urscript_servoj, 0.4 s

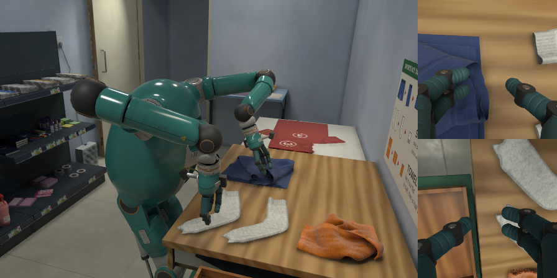R joints 55 120 -53 116 121 -68 -77, 332 -439 977, 0 18 -98, 1 98 18, 34, tips 0 -26 145, 12 25 146, -12 25 146. L joints 111 43 -90 124 -114 76 17, 426 5 939, 44 -9 -89, -9 -99 5, 43, tips 0 31 145, 12 -29 147, -12 -29 147. Torso joints 458. Base. Camera 547 -1221 1476, -26 91 -33, 96 29 3
servoj([0.9639, 2.0932, -0.9177, 2.0304, 2.1131, -1.1947, -1.3486]) # right
rq_move(187) # right
set_thumb([0.000, -0.026, 0.145]) # right
set_index([0.012, 0.025, 0.146]) # right
set_middle([-0.012, 0.025, 0.146]) # right
servoj([1.9388, 0.7441, -1.5712, 2.1668, -1.9969, 1.3191, 0.2901]) # left
rq_move(168) # left
set_thumb([0.000, 0.031, 0.145]) # left
set_index([0.012, -0.029, 0.147]) # left
set_middle([-0.012, -0.029, 0.147]) # left
set_torso([0.458])
set_base([0.000, 0.000, 0.0000])

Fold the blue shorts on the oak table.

servoj([0.9638, 2.0926, -0.9174, 2.0299, 2.1130, -1.1959, -1.3484]) # right
servoj([1.9155, 0.8081, -1.5205, 2.1297, -1.8083, 1.3574, 0.3830]) # left
rq_move(167) # left
set_index([0.012, -0.030, 0.147]) # left
set_middle([-0.012, -0.030, 0.147]) # left
